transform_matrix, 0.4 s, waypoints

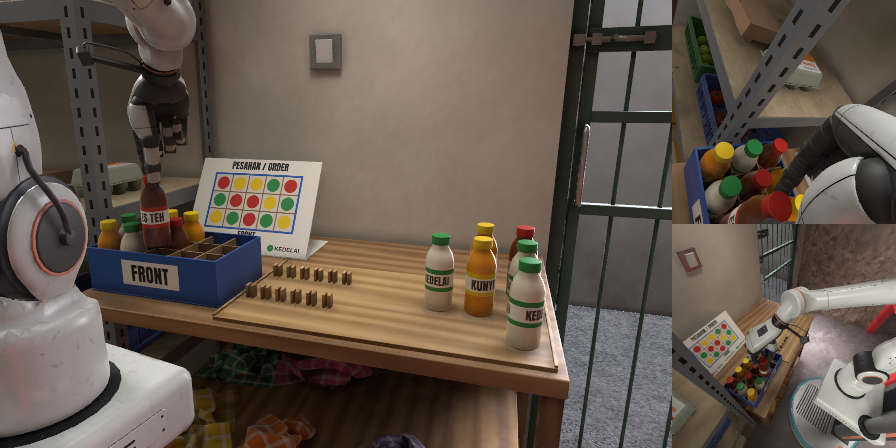R 461 239 238, -1 0 -100, 59 81 -1, 13, tips 22 42 176, 22 88 178, 10 63 89, -14 61 79, -31 59 73. Camera -200 -496 379, 86 45 -25, 46 -89 0
matrix: -0.810 0.586 -0.007 0.461 0.586 0.810 -0.005 0.239 0.003 -0.008 -1.000 0.238; gripper: 0.013; thumb: 0.022 0.042 0.176; index: 0.022 0.088 0.178; middle: 0.010 0.063 0.089; ring: -0.014 0.061 0.079; little: -0.031 0.059 0.073

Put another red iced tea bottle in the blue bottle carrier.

matrix: -0.810 0.587 -0.004 0.461 0.587 0.810 -0.001 0.239 0.003 -0.004 -1.000 0.182; gripper: 0.000; thumb: 0.025 0.064 0.170; index: 0.025 0.068 0.171; middle: 0.010 0.063 0.090; ring: -0.014 0.062 0.079; little: -0.030 0.059 0.073
